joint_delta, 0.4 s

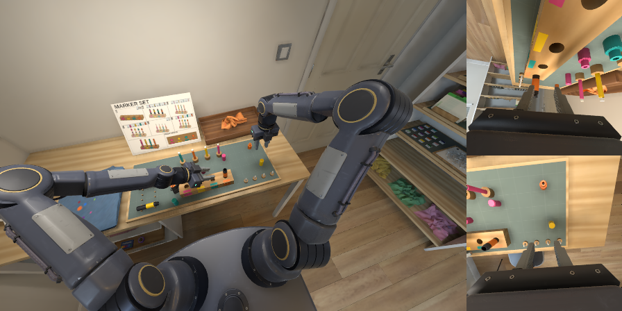R joints 11 26 8 95 -27 60 10, 476 -284 201, 0 0 -100, 1 -100 0, 40. L joints 26 55 39 117 15 2 84, 448 -19 116, 23 -76 -61, 96 28 2, 40. Torso joints 551. Base. Camera 45 -20 757, 59 -17 -79, -28 -96 0

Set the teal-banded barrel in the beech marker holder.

R500501500500500499500500 L173382117369332743739500 B500500500
